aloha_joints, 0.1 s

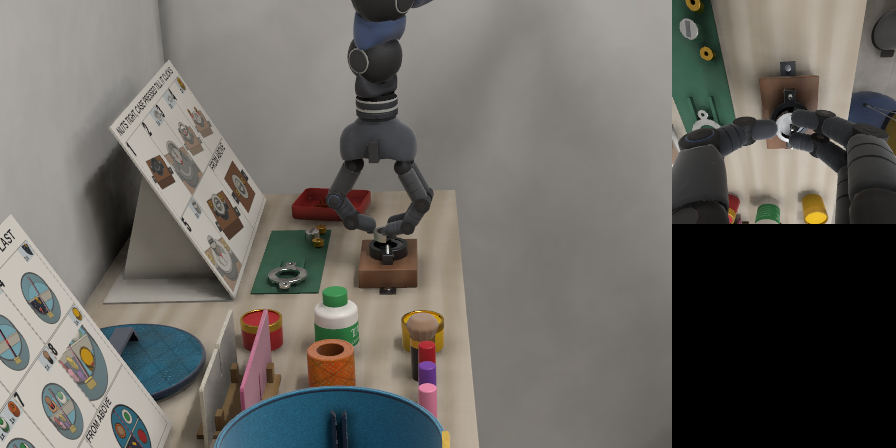R joints 113 48 -119 108 -75 11 -32, 733 -326 865, 0 0 -100, -100 0 0, 14, tips 0 -19 158, 15 18 160, -15 17 160. Torso joints 585. Base. Camera 495 1182 1459, 19 -92 -36, -98 -18 -5
[1.977, 0.831, -2.079, 1.890, -1.302, 0.186, -0.557, 0.09, 0.000, -0.019, 0.158, 0.015, 0.018, 0.160, -0.015, 0.017, 0.160, 0.585, 0.000, 0.000, 0.000]

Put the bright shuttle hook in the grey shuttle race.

[1.974, 0.831, -2.080, 1.888, -1.301, 0.186, -0.560, 0.00, 0.000, -0.016, 0.156, 0.015, 0.015, 0.159, -0.015, 0.015, 0.159, 0.585, 0.000, 0.000, 0.001]
